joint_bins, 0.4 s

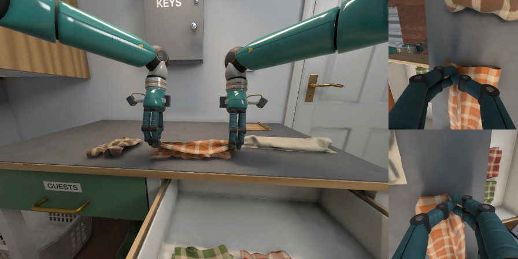R joints 108 34 -78 55 -79 94 45, 578 -75 221, -23 1 -97, -97 1 23, 0, tips 0 -5 146, 12 5 147, -12 5 148. L joints 110 48 -88 69 -72 89 43, 562 155 225, -23 0 -97, 97 0 -23, 0, tips 0 4 142, 12 -3 143, -12 -6 144. Torso joints 407. Base. Head 5 15. Camera 192 8 362, 96 8 -26, 9 -100 0

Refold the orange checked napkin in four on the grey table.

124 129 127 134 126 123 131 0 128 128 128 128 128 128 128 128 128 123 128 127 131 126 124 130 0 128 128 128 128 128 128 128 128 128 128 128 128 128 128 128
